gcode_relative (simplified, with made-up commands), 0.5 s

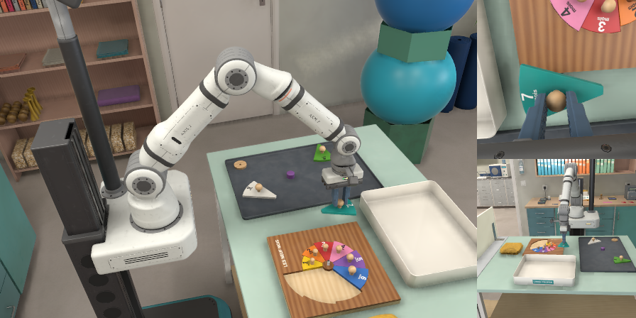R 623 -78 116, 0 -2 -100, -100 -1 0, 21. Base. Camera 199 -983 1005, 10 80 -59, 98 -18 -6

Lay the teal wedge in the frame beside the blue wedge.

G91 G1 X-34.5 Y-105.8 Z-0.4 A-0.1 B-1.8 C-45.4 S11.6
